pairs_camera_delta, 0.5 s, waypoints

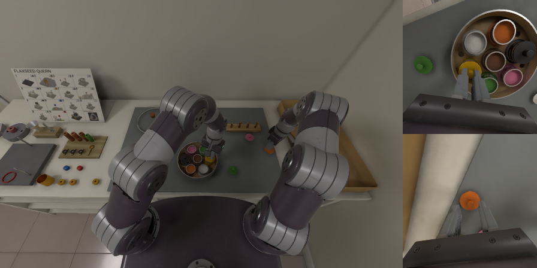R 372 59 847, 0 57 82, -80 49 -34, 38. L 45 105 786, -7 67 74, -86 -42 29, 13. Base. Head 0 55. Camera 791, 0 -57 -82

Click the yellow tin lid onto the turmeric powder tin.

R: position x=-1 y=+15 z=+21 rotation rx=+0.1 ry=+0.0 rz=+0.0 | L: position x=+0 y=+7 z=+11 rotation rx=+0.0 ry=+0.0 rz=+0.0 grip=-13 | base forward=+0 left=+0 turn_left=+0.0
